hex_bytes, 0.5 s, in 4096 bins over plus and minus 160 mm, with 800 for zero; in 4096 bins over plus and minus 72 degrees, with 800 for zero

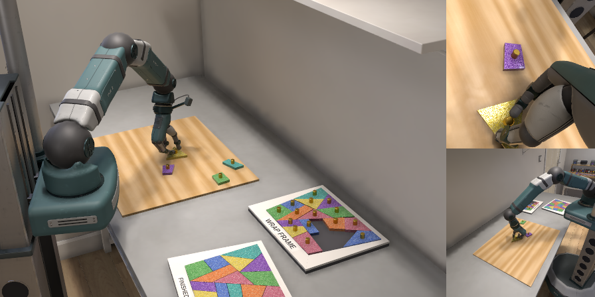R -212 961 1822, 30 94 17, -56 32 -76, 14, tips 18 13 126, 19 43 118, 5 40 64. Base. Camera 985, -2 46 89, 100 4 0

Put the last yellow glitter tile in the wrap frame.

800800800800800800FFF8188AA7F980D7DF7EB800800800800800800
